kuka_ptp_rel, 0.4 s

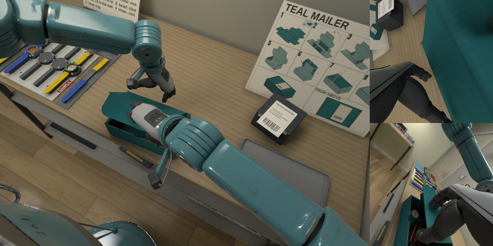R joints 74 53 -85 128 60 -36 12, 395 -57 165, 16 25 -96, 34 89 29, 62, tips 15 8 125, 21 85 125, 4 85 125. L joints 95 -2 -113 56 91 -66 -8, 544 30 94, -6 58 -81, -42 73 54, 96, tips 15 13 123, 21 -104 125, 4 -106 126. Torso joints 360. Base. Camera 184 -244 652, 48 20 -86, 43 -90 4

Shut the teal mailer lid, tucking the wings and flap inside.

R: PTP_REL {A1 -2.83, A2 -0.22, A3 0.47, A4 1.17, A5 -6.94, A6 -0.02, A7 2.40}
R: GRIP(61.6)
L: PTP_REL {A1 0.73, A2 2.23, A3 -0.16, A4 5.41, A5 -1.19, A6 1.19, A7 3.14}
